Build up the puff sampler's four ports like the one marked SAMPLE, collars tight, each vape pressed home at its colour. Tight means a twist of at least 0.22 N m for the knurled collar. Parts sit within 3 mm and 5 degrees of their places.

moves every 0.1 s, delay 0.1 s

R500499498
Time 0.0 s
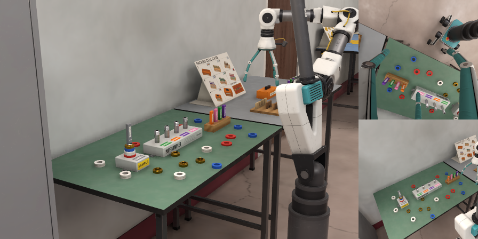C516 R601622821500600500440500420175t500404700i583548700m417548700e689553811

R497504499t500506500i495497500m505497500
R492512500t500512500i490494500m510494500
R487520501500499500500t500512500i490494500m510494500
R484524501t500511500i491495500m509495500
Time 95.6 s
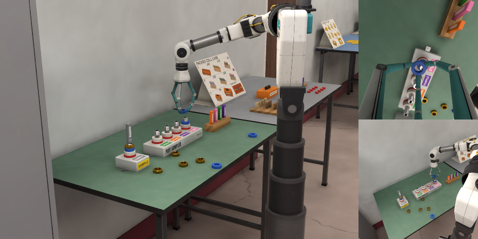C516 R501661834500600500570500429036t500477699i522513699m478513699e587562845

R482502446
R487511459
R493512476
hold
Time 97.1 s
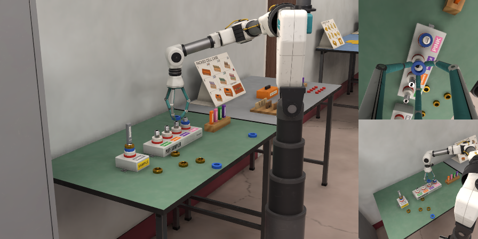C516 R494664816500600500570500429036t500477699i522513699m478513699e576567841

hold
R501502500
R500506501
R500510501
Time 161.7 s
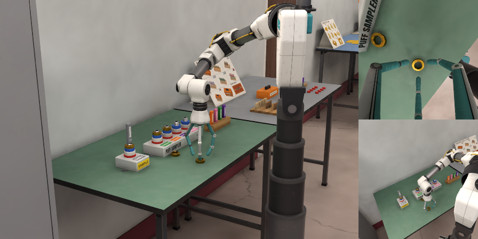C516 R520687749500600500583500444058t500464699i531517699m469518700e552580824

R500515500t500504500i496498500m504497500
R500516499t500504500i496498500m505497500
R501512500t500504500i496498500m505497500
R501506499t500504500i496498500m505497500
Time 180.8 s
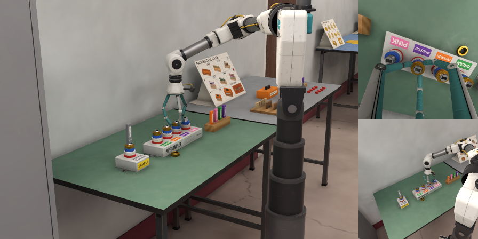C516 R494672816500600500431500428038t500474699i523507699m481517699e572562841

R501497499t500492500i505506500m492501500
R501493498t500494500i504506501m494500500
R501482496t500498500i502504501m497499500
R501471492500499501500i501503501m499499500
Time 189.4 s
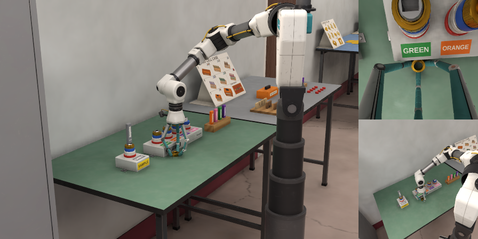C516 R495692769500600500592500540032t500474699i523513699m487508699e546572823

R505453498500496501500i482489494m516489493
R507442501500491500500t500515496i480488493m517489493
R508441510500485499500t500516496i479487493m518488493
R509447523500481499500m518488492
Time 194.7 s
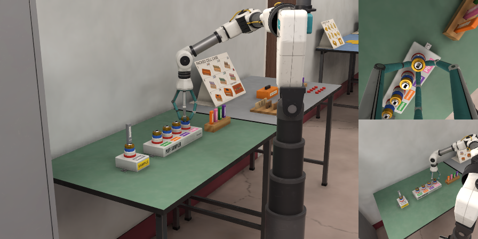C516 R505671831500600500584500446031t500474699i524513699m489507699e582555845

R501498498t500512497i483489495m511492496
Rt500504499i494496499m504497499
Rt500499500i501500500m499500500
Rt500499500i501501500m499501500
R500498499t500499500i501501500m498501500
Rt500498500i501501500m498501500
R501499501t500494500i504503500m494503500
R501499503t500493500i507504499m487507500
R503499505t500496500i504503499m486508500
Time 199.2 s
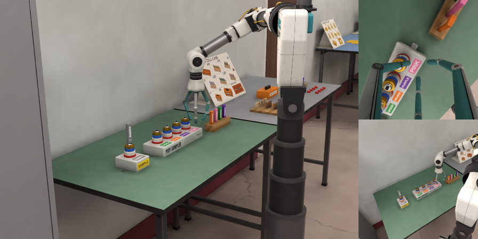C516 R518672827500600500583500444051t500473698i530518700m470517699e592553847

R468499501t500493501
R477499524t500496500
R487499537500496500500t500497500
R494499531500479501500
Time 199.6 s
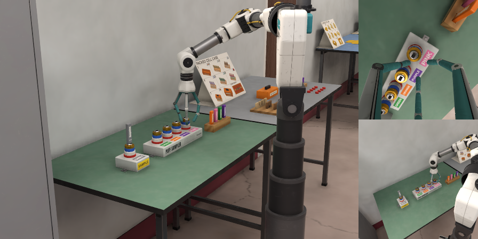C516 R507671824500600500584500446055t500467699i530518700m470517699e582555845

R498499517500459501500t500499500
R500499505500445500500
R501498499500439500500
R501498498501437500500
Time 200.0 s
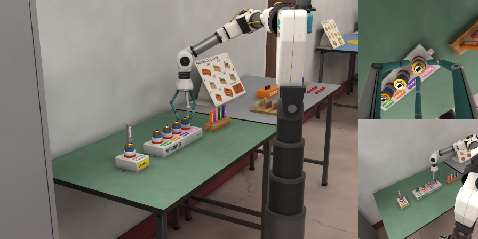C516 R505672833500600500598500480056t500466699i530518700m470517699e583555845

R501498498500436501500e499499500
R501498499500436501500
R501498499500440500500
R501498499501457500500
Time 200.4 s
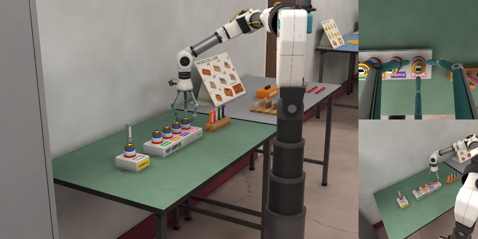C516 R505672833500600500586500551056t500466699i530518700m470517699e583555845

R501499498500477500500
hold
R501499499500498500500
hold
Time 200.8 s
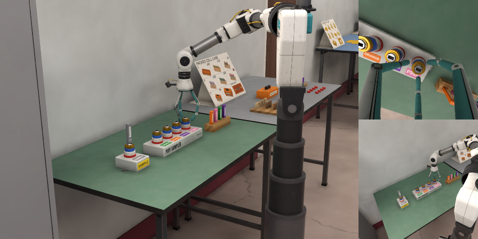C516 R505672833500600500561500579056t500466699i530518700m470517699e583555845

hold
R501498498t500505500i496497500m504498500
R501497498
Rt500505500i496497500m504498500
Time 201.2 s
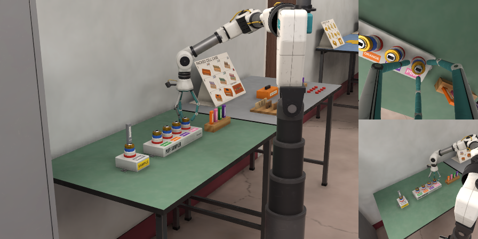C516 R505672833500600500560500580051t500468699i528516700m472516699e583555845

R501499499t500504500i496498500m504498500
Rt500504500i496498500m504498500
Rt500504500i496498500m504498500
Rt500504500i496498500m504498500
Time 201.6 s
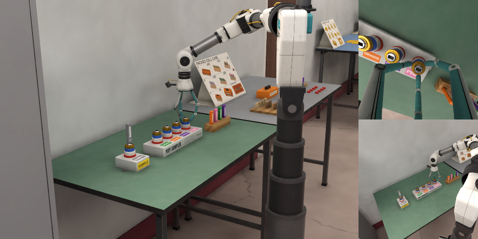C516 R505672833500600500560500580040t500474699i523513699m477514699e583555845

R501498499500503500500t500504500i496498500m504497500
R501498499500520500500t500500501i499500500m499500500
R501498499500540500500t500507498i490494497m510494497
R501499499500554500500t500516494i479489492m520488492
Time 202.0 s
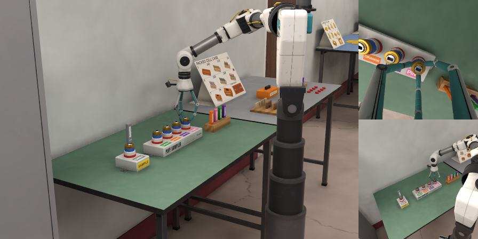C516 R505672833500600500569500572037t500476700i522512700m478513700e583555845

R501499498500560500500t500523491i471485488m528482488e500499500
R501498499500562500500t500521492i470486488m526482489
R501498499500561500500t500521493i470487489m524481490
R501498499500552500500i469489489
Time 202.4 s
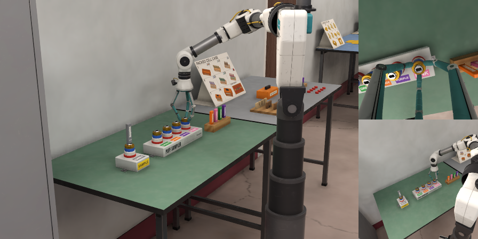C516 R505672833500600500599500511033t500478698i522509699m482515699e583555845

R501498499500541500500i468492489m521476490
R501498498500526500500t500520494i467498489m518472490
Ri465500489m517469490
Ri464503489m517469490
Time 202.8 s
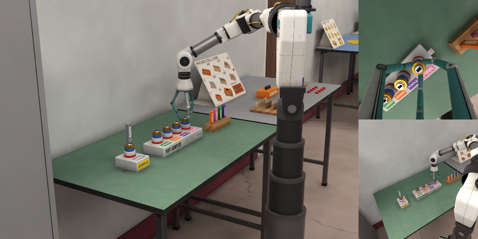C516 R505672833500600500595500468033t500479698i523503699m484518698e583556845

Ri463504489m517469489
Ri463505489
Ri462505488
Rt500510497i482499495m511488495
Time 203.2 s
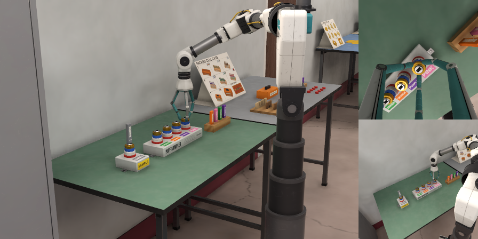C516 R505672833500600500594500466032t500479698i523505699m481514699e583556845

R501498498t500499500i500499500m501500500
Ri501500500m500501500
Rt500499500i501501500m499500500
Rt500499500i501502500m498500500
R500499499t500498500i501503500m497500500
R500498499t500494500i503508500m495501500
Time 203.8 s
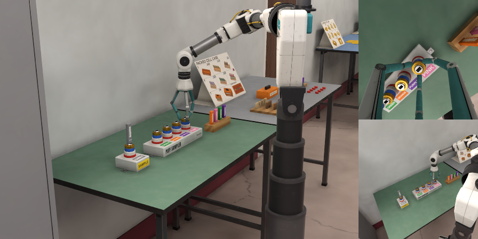C516 R505672833500600500594500466038t500476698i526504699m480516699e583556845

R500496499t500495501i501508500m496500500
R502487500i500506500m497500500
R504475502t500499501i499503500m498499500
R512467509i499502500
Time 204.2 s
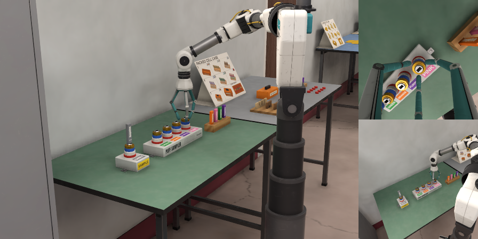C516 R505671833500600500594500465047t500471699i527513699m475516699e583555845

R525465520500502500500t500499500
R537472532500504500500
R546484540500506500500
R550494544500507500500
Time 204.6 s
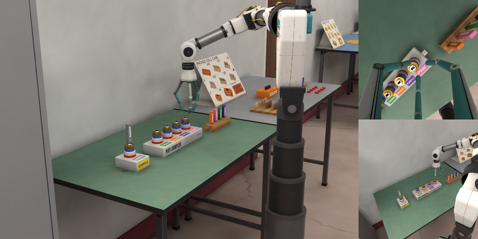C516 R511660839499600500593500464048t500470699i526515699m474515699e593551847

R551500545500507499500
R551501546500507499500
R551501545500507500500
R552501546500507500500
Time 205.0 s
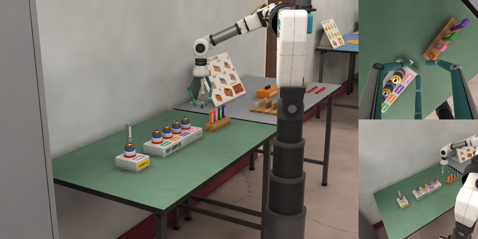C516 R528660855500600500590500456048t500470699i526515699m474515699e609549848

R552501545500506500500
R547503542501506500500
R540506535501505500500
R528506524501504500500
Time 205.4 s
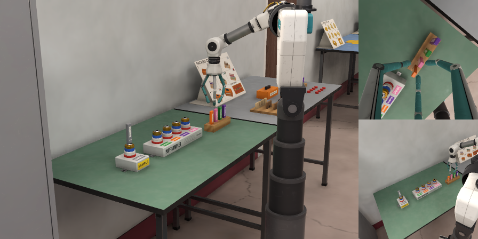C516 R545661870500600499586500450048t500470699i526515699m474515699e622546847

R516504512
R507501504
R502499500
hold
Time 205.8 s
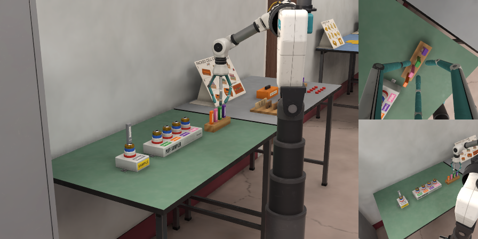C516 R552663877500600500585500447048t500470699i526515699m474515699e625545847

hold
R500508498500498500500t500502500i498499500m502499500
R500518498500496500500t500505500i496498500m504498500
R501530498500496500500
R501535498t500505500i496498500m504498500
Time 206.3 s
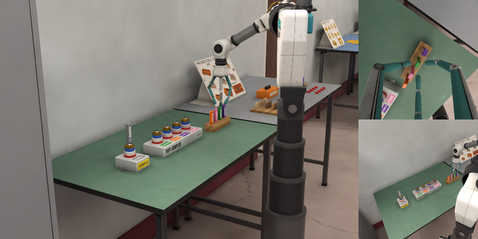C516 R552665877500600500586500448043t500472699i525514699m476514699e624546847

R501531498t500504500i496498500m504498500
R501522498t500504500i496498500m504498500
R501511499t500504500i496498500m503498500
R501504498t500504500i496498500m503498500
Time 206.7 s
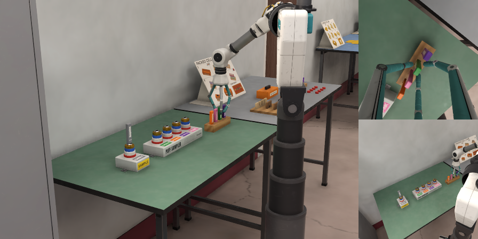C516 R552676877500600500587500450032t500478699i520511699m481512699e618548848

Rt500504500i496498500m503498500
Rt500504500i496498500m503498500
Rt500504500i497498500m503498500
Rt500504500i497498500m503498500
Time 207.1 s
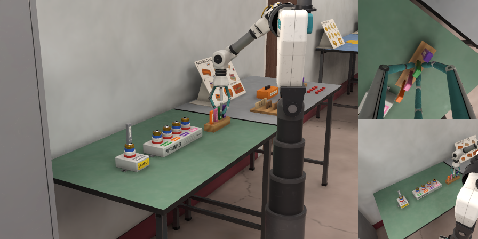C516 R552678877500600500587500450022t500483699i515509699m484509699e617549848

Rt500499500i501500500m503498500
Rt500502499i498498499m502499499
Rt500506498i492495498m506496498
Rt500508497i491495497m507496497
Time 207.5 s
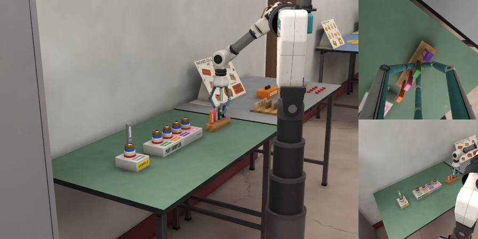C516 R552678877500600500587500450020t500484699i514508699m486508699e617549848

hold
Rt500507498i494494497m504496498
hold
Ri495493498m503495499
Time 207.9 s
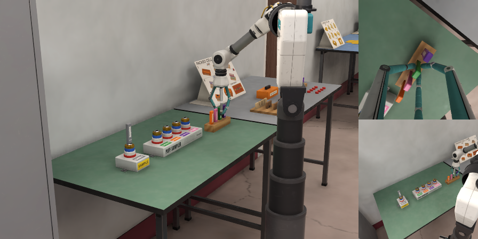C516 R552678877500600500587500450015t500485699i512508699m489508698e617549848

R500495498
R500489498
R500479498
R501467498
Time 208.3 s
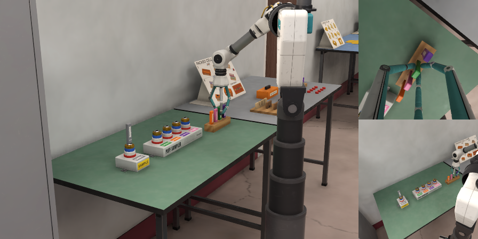C516 R552677877500600500587500450015t500485699i512507699m489507698e618548848

R502466498t500505499i498495499m500497500
R501475499
hold
Rt500507498
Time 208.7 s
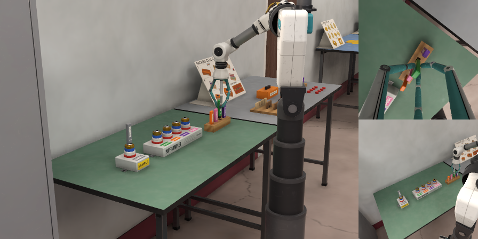C516 R552667877499600500587501450016t500484699i512507699m488507699e623546847

hold
hold
R501485498
R501470498t500504499i497498499m504497498
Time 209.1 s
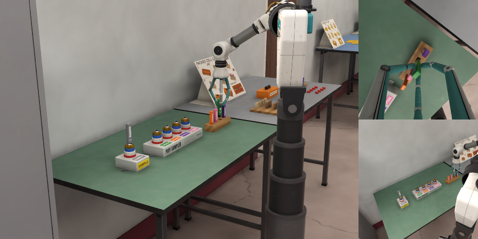C516 R552667877500600500587500450015t500487699i512505699m486507699e623546847

R500451496
R497441493
R487444481
R476455468
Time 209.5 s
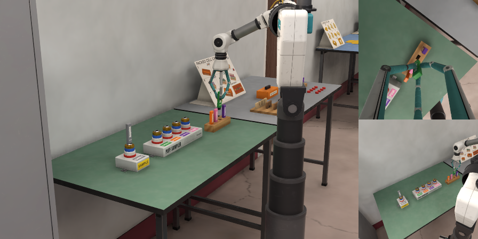C516 R552654876499600500587501450014t500487699i512505699m486507699e628543846

R466474456499499499500i496499499m506495498
R460488450
R457498446
R456501445
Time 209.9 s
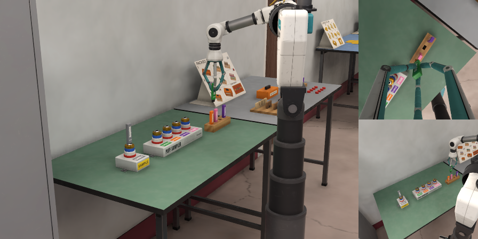C516 R542643864500600500587500451014t500487699i511506699m486507699e626543846

R456502445500499500500
R457502445i496498498
R457502445m507495497
R457502445
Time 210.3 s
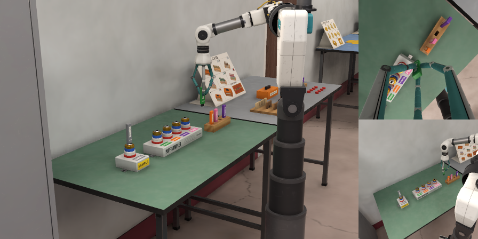C516 R526644846500600500587500451014t500487699i511506699m486506699e612547848

R457501445e450510498
R457502445500499501500
R457501445
R458502445
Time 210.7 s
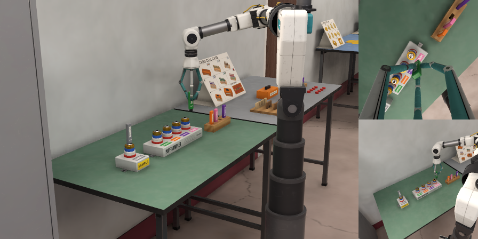C516 R511645828500600500588500452014t500487699i511505698m487506699e595551848

R457502445500499500500t500505498m507496497
R457502445m508496497
R457502445i496498499
R458502445
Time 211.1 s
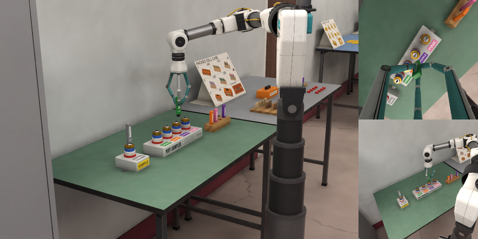C516 R496646810500600500588500453014t500487698i511506698m487507699e576554843

R457502445500499501500e446506473
R458503446e449506471
R463505453
R472507462
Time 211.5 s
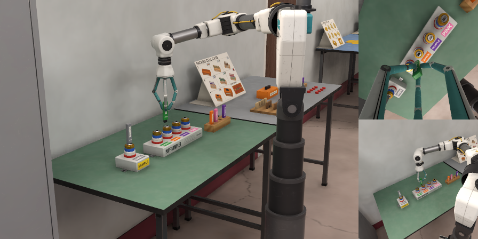C516 R481647792500600500588500453014t500488698i511506699m487507699e557557834

R483506477
hold
hold
hold
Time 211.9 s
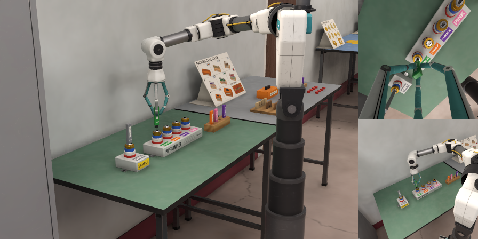C516 R473650782500600500589500454014t500488698i511506699m487507699e548559828

Ri495499499m508495497
R501498498
R501499499500497500500
R501499500499492499500
